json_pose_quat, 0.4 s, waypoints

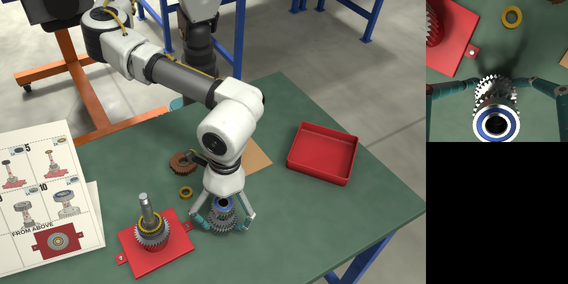R 759 -301 36, 0 0 -100, 1 100 0, 61, tips 0 -38 199, 31 18 200, -31 19 200. Base. Camera 1122 -508 765, -59 30 -75, 46 89 -1
{"arm": {"position": [0.759, -0.301, 0.036], "rotation": [0.000, -0.007, -1.000, 0.000], "gripper": 0.061, "thumb": [0.000, -0.038, 0.199], "index": [0.031, 0.018, 0.200], "middle": [-0.031, 0.019, 0.200]}, "base": [0.000, 0.000, 0.000]}

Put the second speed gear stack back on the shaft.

{"arm": {"position": [0.756, -0.318, 0.199], "rotation": [0.000, -0.007, -1.000, 0.001], "gripper": 0.046, "thumb": [0.000, -0.018, 0.195], "index": [0.005, 0.003, 0.192], "middle": [-0.005, 0.003, 0.192]}}
